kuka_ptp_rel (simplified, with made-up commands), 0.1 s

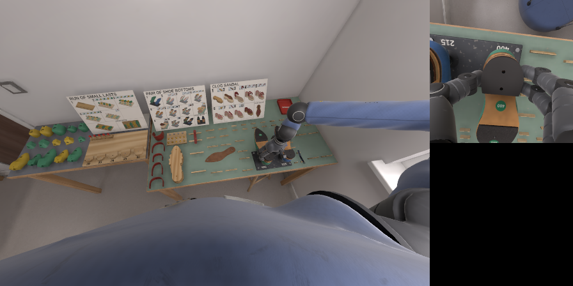R joints 72 62 -107 125 -67 -25 49, 483 -339 131, -1 1 -100, -18 98 1, 54, tips 0 -38 176, 15 38 178, -15 38 178. Torso joints 945. Base. Camera 122 -10 943, 49 0 -87, -1 -100 -1

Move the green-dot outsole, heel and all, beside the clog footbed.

PTP_REL {A1 -0.09, A2 -0.01, A3 -0.01, A4 -0.07, A5 0.09, A6 -0.06, A7 -0.08}
GRIP(39.1)
SET_thumb({thumb_x 0.0, thumb_y -6.8, thumb_z 3.9})
SET_index({index_x 0.0, index_y 6.8, index_z 2.9})
SET_middle({middle_x 0.0, middle_y 5.8, middle_z 2.2})
